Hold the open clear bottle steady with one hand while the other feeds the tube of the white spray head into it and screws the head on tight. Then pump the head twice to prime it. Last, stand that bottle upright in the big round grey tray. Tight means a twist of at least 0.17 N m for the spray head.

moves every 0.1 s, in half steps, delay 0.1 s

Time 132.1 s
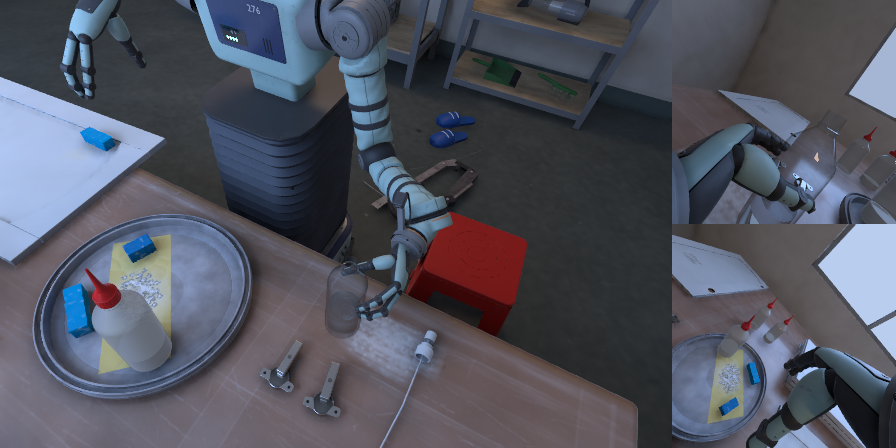C550 R422578383500600500452500412081t513490603i518589604m503590605e379522454 L514641333407523472471500596065t513499606i518422606m504419606e533655437

L485500497t500506499i500502499m500505500e502500499
Lt500505499i500503500m500505500
Li500504500m500505500
Lt500502500i500505500m500505500
Lm500500499
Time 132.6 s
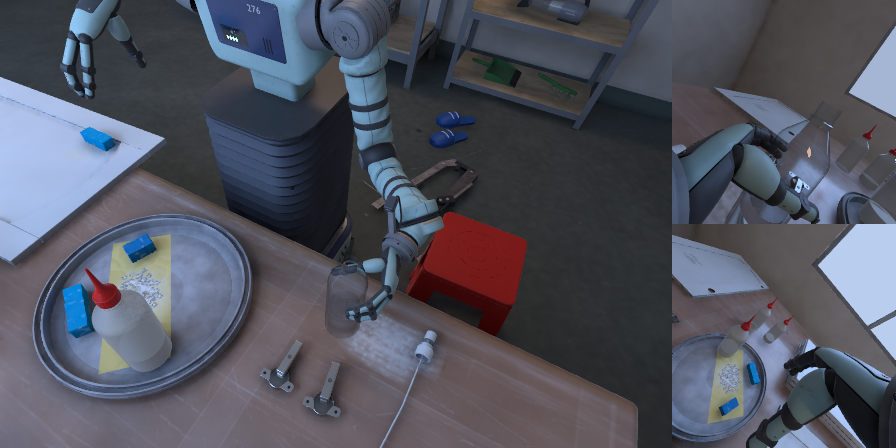C550 R422578383500600500452500412081t513490603i518589604m503590605e379522454 L511642332407523472471500596067t513505605i518425606m504426606e533655436

Li500504500m500499500
Li500505500
Lt500492502m500503500
Lt500482503i500510499m500507499
Lt501473502i499515498m500510498
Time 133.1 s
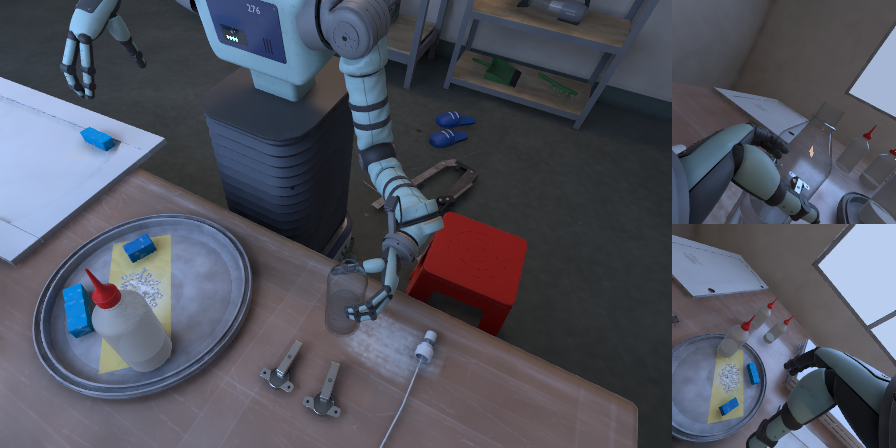C550 R422578383500600500452500412081t513490603i518589604m503590605e379522454 L511642332407523472471499596064t512505605i518429605m504427605e533655436

Li499517498
Li499518498m500510499
R500500503499500498500t500502501i500498501m500497500 L500494503i500519497
R506508501497498492500t500505501i500497501m500498500 L500478503i500518497
R513520497493496485500t500519504i500488503m500493501 L496458505
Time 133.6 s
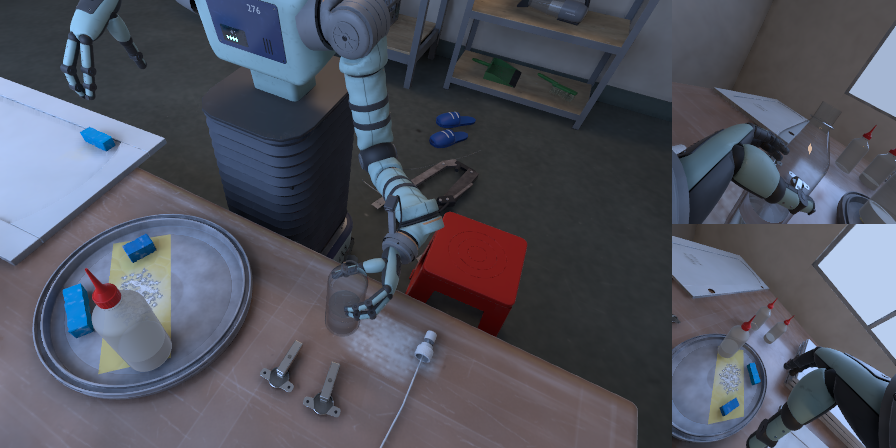C550 R423579383501600500453500412081t513491604i518588605m503588605e378522454 L511641332407523472471499596055t512498606i517431605m503430605e533655436

R520538493491496474500t500503501i500498501m500499500 L485438517498506501500
R528552491488494464500t500497500m500499500 L470428530498514501500
R533562487486492458500 L448450550500524500500e521494501
R536566485484490457500 L431478565500534500500e508498514
R539568485483490455500 L424492571498538501500e505500516
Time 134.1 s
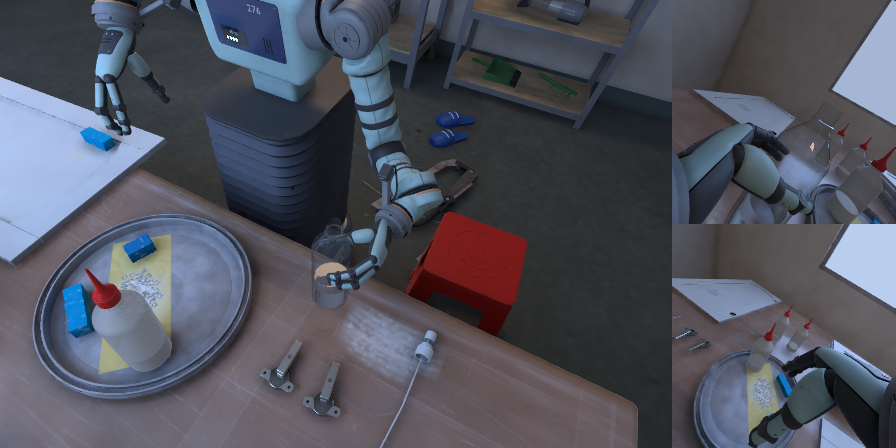C550 R431592379531595490459504409078t513494605i518584606m503586606e369534449 L502628341404523484484500599055t512499606i518432605m503430605e539653436

R541570484482490453500 L425496573498538501500e505500516
R541570484483492455500 L425500573500538500500e503502513
R539570485483492455500 L427506569500536500500e496502511
R539572485482490453500 L445530553498526501500
R541572484482490453500 L467554533498516501500
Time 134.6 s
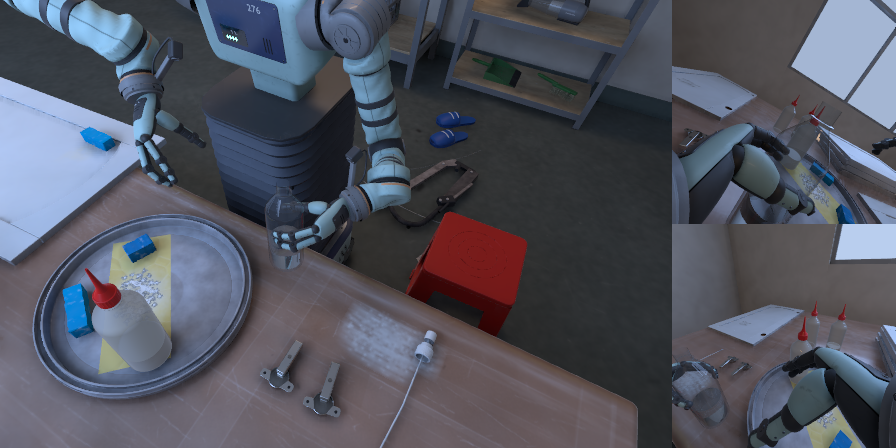C550 R444612373568571482469505405080t513493604i518584606m503586606e360562442 L482630360404522516517500599055t512499606i518432605m503430605e539653441

R542572483485492454500e504684509 L487550515500508500500
R543572484483490455500e525710529 L496534505e500500507
R538568484483492458500e547700545 L500522503e511498501
R533562484485494461500e560660545 L500514503e512498499
R524546489488496471500e554606534 L500506503
